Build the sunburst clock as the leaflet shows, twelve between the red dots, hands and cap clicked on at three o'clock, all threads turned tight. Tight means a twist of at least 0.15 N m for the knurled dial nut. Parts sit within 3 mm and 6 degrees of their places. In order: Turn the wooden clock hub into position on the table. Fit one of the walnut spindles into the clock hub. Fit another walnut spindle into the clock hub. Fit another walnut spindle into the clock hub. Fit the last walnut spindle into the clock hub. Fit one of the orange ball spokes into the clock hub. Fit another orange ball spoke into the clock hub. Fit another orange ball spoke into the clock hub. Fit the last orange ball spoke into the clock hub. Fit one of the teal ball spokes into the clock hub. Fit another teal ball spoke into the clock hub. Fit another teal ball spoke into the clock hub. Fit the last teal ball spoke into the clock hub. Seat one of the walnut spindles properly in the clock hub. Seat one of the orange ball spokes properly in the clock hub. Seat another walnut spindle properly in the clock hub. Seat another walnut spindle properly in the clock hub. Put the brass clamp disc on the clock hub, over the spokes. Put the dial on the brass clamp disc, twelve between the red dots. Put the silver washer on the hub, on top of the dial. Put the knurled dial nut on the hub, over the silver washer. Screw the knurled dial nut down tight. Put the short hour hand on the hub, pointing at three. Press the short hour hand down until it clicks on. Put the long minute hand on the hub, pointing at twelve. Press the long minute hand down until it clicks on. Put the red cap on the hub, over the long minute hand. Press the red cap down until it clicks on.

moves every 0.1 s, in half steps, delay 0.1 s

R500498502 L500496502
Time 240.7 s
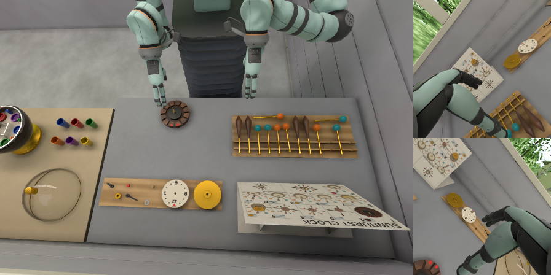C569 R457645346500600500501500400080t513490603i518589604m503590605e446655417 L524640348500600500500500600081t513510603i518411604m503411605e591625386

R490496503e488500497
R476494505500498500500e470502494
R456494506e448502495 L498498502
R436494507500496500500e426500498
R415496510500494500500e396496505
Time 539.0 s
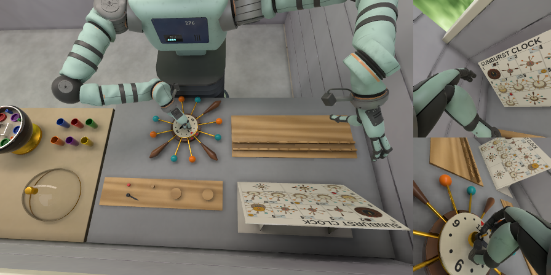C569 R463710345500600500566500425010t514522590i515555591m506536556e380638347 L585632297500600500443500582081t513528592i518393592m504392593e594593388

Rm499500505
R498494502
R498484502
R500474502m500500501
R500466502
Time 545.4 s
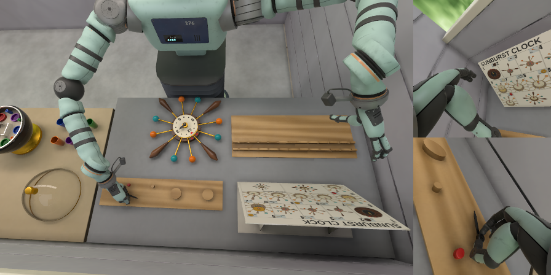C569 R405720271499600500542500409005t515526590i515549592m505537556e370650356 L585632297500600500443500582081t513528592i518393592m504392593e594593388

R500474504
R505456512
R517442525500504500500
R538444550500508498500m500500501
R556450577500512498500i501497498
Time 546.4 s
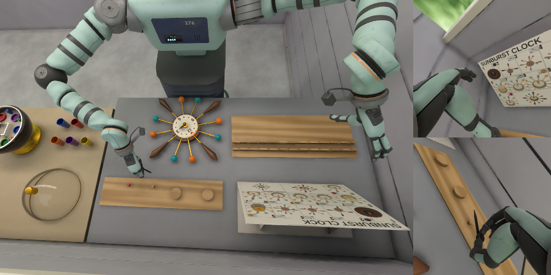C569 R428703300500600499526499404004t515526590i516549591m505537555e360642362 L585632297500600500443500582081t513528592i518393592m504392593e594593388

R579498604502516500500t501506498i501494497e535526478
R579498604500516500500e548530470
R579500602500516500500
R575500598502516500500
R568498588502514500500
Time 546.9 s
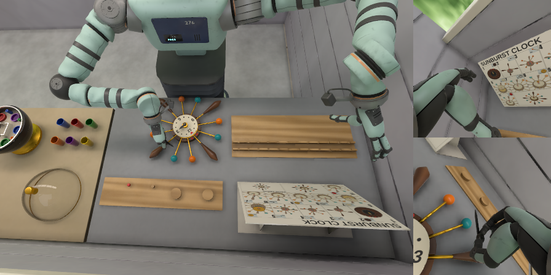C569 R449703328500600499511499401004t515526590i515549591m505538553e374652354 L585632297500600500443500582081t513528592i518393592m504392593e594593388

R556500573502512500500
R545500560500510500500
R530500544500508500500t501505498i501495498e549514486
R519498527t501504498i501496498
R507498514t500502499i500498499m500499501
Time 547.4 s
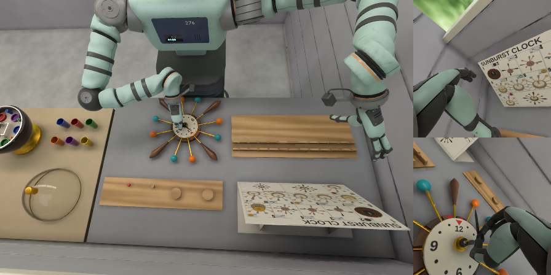C569 R462703344500600500501500400004t515526590i515549591m505538553e390658350 L585632297500600500443500582081t513528592i518393592m504392593e594593388

Rm500499502
Rm500499503
hold
hold
hold
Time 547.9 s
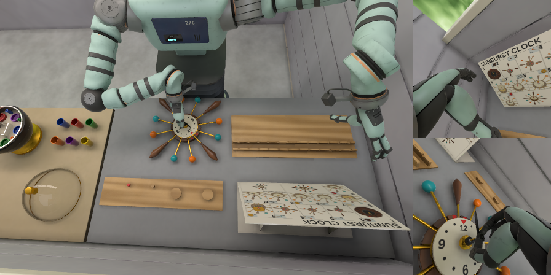C569 R463703345500600500501500400004t515526590i515549592m505537556e390659350 L585632297500600500443500582081t513528592i518393592m504392593e594593388

R498498502
hold
R498498502
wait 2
R500500502500506506500
R500500502501510510500
R502500502501510512500
R504502500501510514500
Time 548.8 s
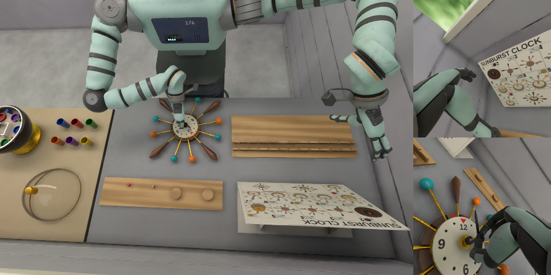C569 R463704345495600501497501400004t515526590i515549592m505537556e395658348 L585632297500600500443500582081t513528592i518393592m504392593e594593388

R504500500501510514500
R500498502501508510500e531472484
R498498502502504506500
hold
hold
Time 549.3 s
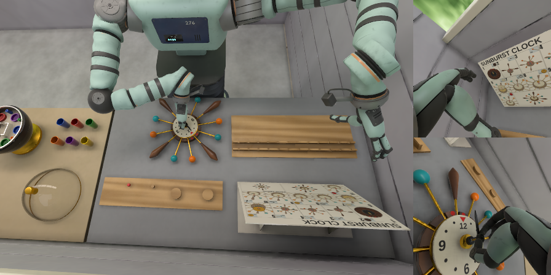C569 R463705345486599503490501401004t515526590i515549592m505537556e401652345 L585632297500600500443500582081t513528592i518393592m504392593e594593388

R500500504
R500502504e504492496
R500502504e506486494
R500502504e504492496
R498502504e502498500
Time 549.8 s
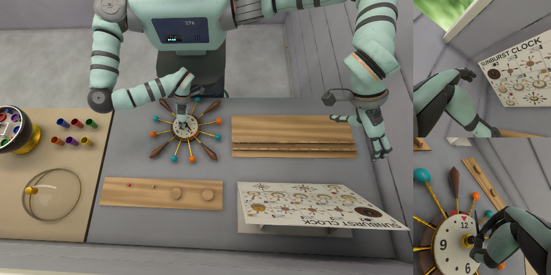C569 R463706345486599502490501401004t515526590i515549592m505537556e402650344 L585632297500600500443500582081t513528592i518393592m504392593e594593388

hold
hold
hold
R500502502
R500508502
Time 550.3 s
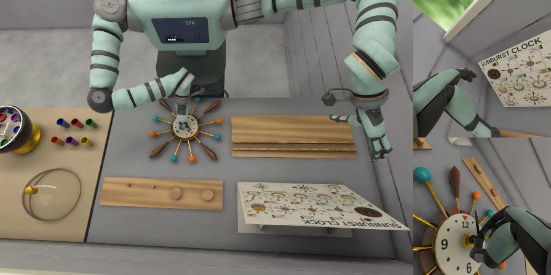C569 R463706345486599503490501401004t515526590i515549592m505537556e402650344 L585632297500600500443500582081t513528592i518393592m504392593e594593388

R498510502
R498508502
hold
hold
R498500504500506500500t501503499i501496499e512480491
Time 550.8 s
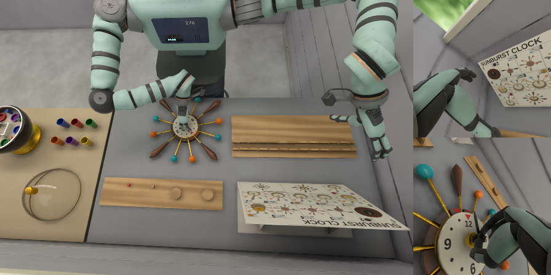C569 R463708345486599503490501401004t515526590i515549591m505537556e402652344 L585632297500600500443500582081t513528592i518393592m504392593e594593388

R498502504500512500500t500502500i500498500e525458483
R498500502t500501500i500499500
R498498502500504500500t500499500i500501500
Rt500498500i500502500
Rt500498500i500502500
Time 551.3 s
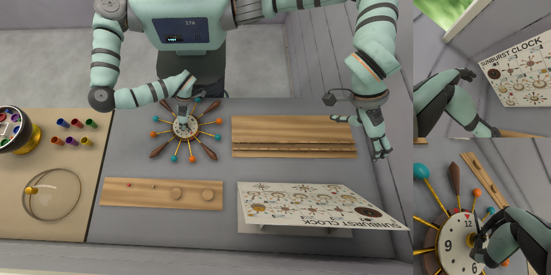C569 R463709345486599503484501401005t515525590i515550591m505537556e405646342 L585632297500600500443500582081t513528592i518393592m504392593e594593388

Rt500497500i500503500
Rt500497500
Rt500499500i499504500m500500502
R498496504498500498500t500501500m500500504
R498492504497500490500m500500505
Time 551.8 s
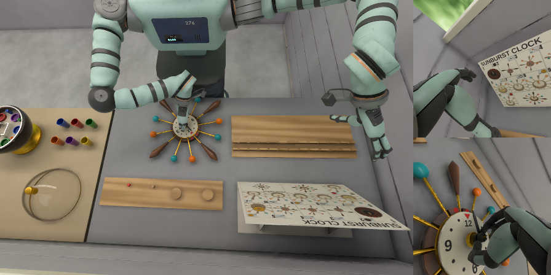C569 R463709345486599503484501401010t515522590i515554591m505537557e405646342 L585632297500600500443500582081t513528592i518393592m504392593e594593388

R498486504497500484500m500500504e465520510
R496484502495500482500e461524512
R496486504495500484500e467516510
R498490504m500500501
R498494502
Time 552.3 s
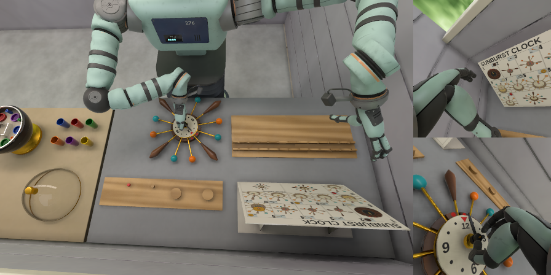C569 R463706345499600500484500401010t515523590i514556591m505537562e398650344 L585632297500600500443500582081t513528592i518393592m504392593e594593388

R500496502500500498500
Rt500505500i500495500
R498498502
Ri501495500
Ri500496500
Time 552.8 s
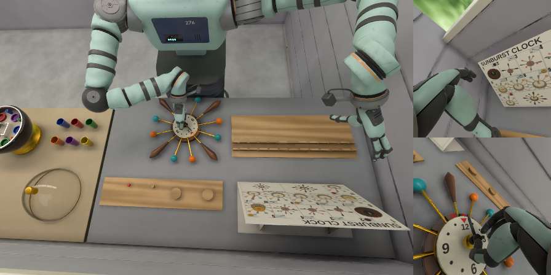C569 R463706345500600500484500401004t515527590i515552592m505537562e397650345 L585632297500600500443500582081t513528592i518393592m504392593e594593388

Ri500497500
Rt500501500i500498500
hold
Ri500497499
Rt500501500i500499500
Ri500498499
Rt500501500i500501500
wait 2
Rt500495500i499507500
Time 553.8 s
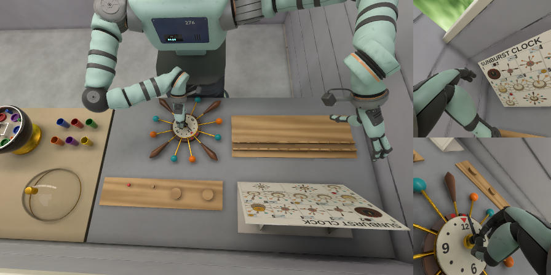C569 R463706345500600500484500401000t515530590i515548591m505537562e397650345 L585632297500600500443500582081t513528592i518393592m504392593e594593388

Rt500492500i499508500
Rt500493500
hold
hold
hold
R498500502
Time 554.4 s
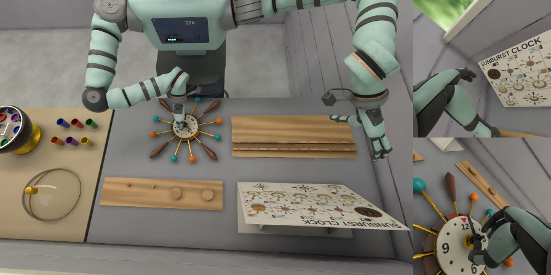C569 R463706345500600500484500401011t515523590i515556591m505537562e397650345 L585632297500600500443500582081t513528592i518393592m504392593e594593388

R498504502
R498508502
R498508502
R498504502498500502500
hold
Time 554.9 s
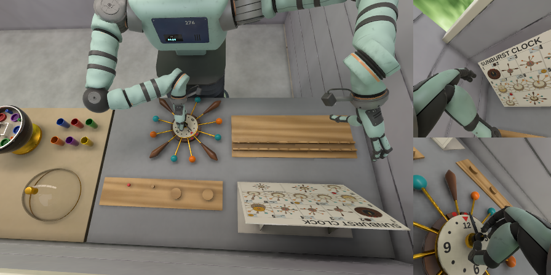C569 R463708345500600500484499401011t515523590i514556591m505537562e398652345 L585632297500600500443500582081t513528592i518393592m504392593e594593388

R500498502500500500500
hold
Rt500505500i500495500
hold
hold
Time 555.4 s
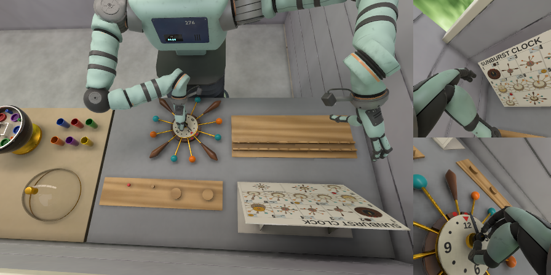C569 R463708345500600500484500401006t515525590i515553592m505537562e398652345 L585632297500600500443500582081t513528592i518393592m504392593e594593388

Rt500501500i501495500
Rt500497500i501495500
Rt500498500i500499500
Rt500501499i500499499m500500499
Rt500504498i500497497m500500497
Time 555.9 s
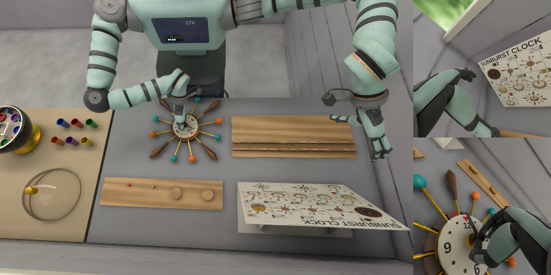C569 R463708345500600500484500401006t514525590i515550592m505537562e398652345 L585632297500600500443500582081t513528592i518393592m504392593e594593388

hold
Rt501504498i501496498m500500497
Rt501504499m500500497
hold
Rm500500497
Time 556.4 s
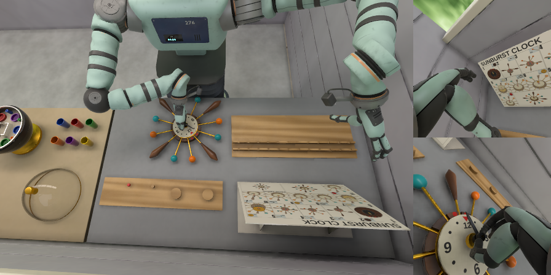C569 R463708345500600500484500401003t515527590i516549591m505537557e398652345 L585632297500600500443500582081t513528592i518393592m504392593e594593388

Ri500496499e491526512
Rm500500498e480570533
Rt500504499m500500498e477598553
Re485606567
Re496604576
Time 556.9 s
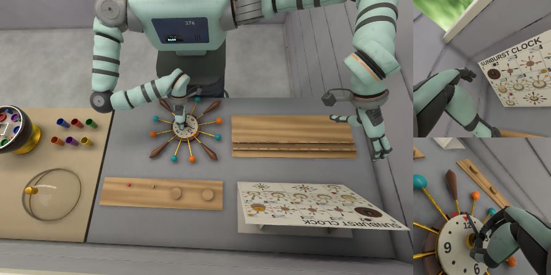C569 R463708345500600500484500401003t515527590i515549591m505537554e394670355 L585632297500600500443500582081t513528592i518393592m504392593e594593388

Ri501495498m500501498e506598582
Re516588583
Re522574581
Re528560576
Re531548570
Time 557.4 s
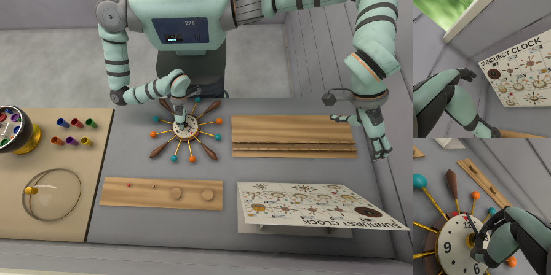C569 R463708345500600500484500401004t514527590i515549592m505538552e398693378 L585632297500600500443500582081t513528592i518393592m504392593e594593388

R498498504498506500500e531536556
R498498504498514500500
R500498502498518500500
R500498502498518500500e540520538
R498498504498518500500
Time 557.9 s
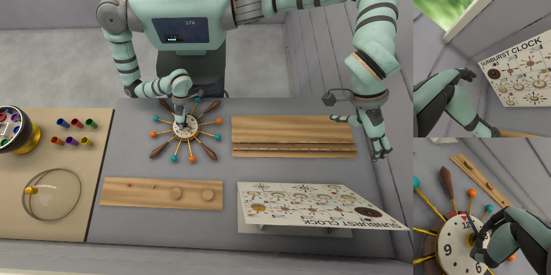C569 R463709345500600500472500404004t514527590i515548592m505538552e408700391 L585632297500600500443500582081t513528592i518393592m504392593e594593388

R500498504498520500500e544514540
R500498502500520500500
R498498502500520500500
R498498502498518500500
R498498504498516500500
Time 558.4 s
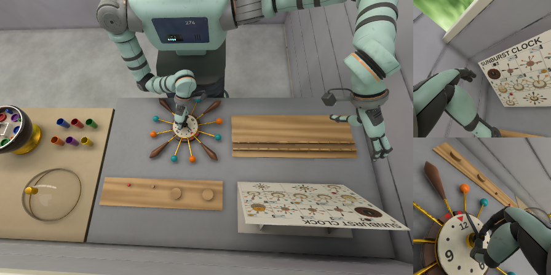C569 R463709345500600500455500411004t514527590i515548591m505538552e419703400 L585632297500600500443500582081t513528592i518393592m504392593e594593388

R498498504500510500500
R500498502500504500500
hold
hold
R498498502500492500500
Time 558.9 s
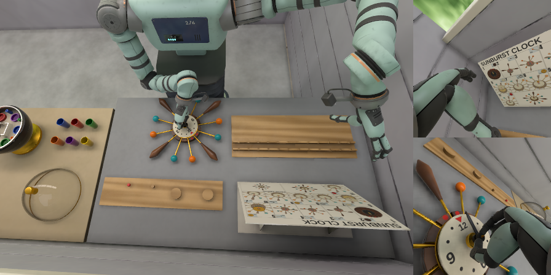C569 R463709345500600500451500413004t514527590i515548591m505538552e421703401 L585632297500600500443500582081t513528592i518393592m504392593e594593388

R498498502500486500500t500503499i500497499
R498498502500490500500t500501500i500499500
Rt500499500i500501500
Rt500499500
Rt500498500i500502500
Rt500497500i500502500
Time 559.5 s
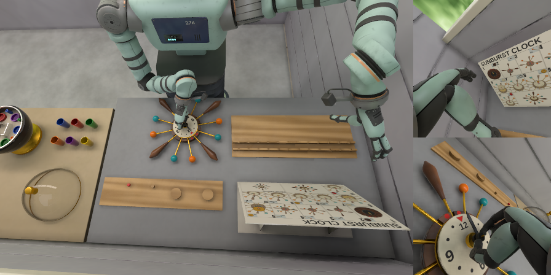C569 R463709345499600500457500410006t514525590i515550592m505538552e418703400 L585632297500600500443500582081t513528592i518393592m504392593e594593388

Rt500496500i500504500
Rt500498500i500504500m500500502
R500496502t500501500i499503500m500499505
R500490502
R498486502t500501500m500500505
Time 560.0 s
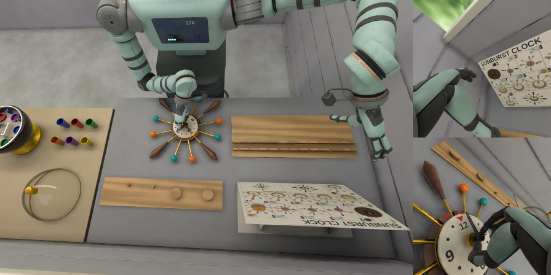C569 R463709345499600500457500410010t514523590i515555592m505537555e419703400 L585632297500600500443500582081t513528592i518393592m504392593e594593388

R498484502m500500505
R500484502m500500505
hold
R498496502
Rt500503500i500497500
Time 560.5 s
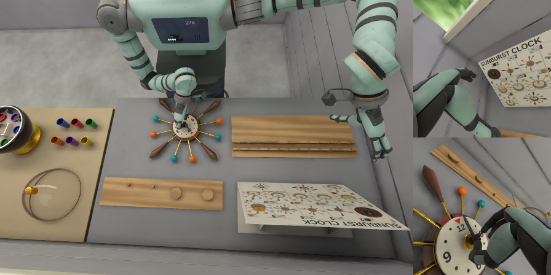C569 R463706345500600500457500410010t514523590i514555592m505537562e421703401 L585632297500600500443500582081t513528592i518393592m504392593e594593388

Rt501505500i501495500
Ri501495500
Rt500503500i500496500
hold
Rt500501500
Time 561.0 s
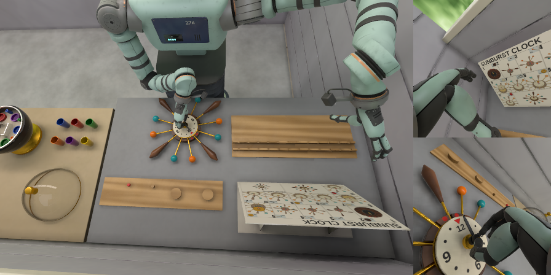C569 R463706345499600500457500410002t515529590i515549592m505537562e421703401 L585632297500600500443500582081t513528592i518393592m504392593e594593388

Rt500501500i500499500
Rt500498500i500498499
Rt500501499i501496498m500500499
Rt500500499i500499500m499500500
Rt500503499i500498499m500500499
Rt500502501i500502501m500500501
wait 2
R498502502500500498500
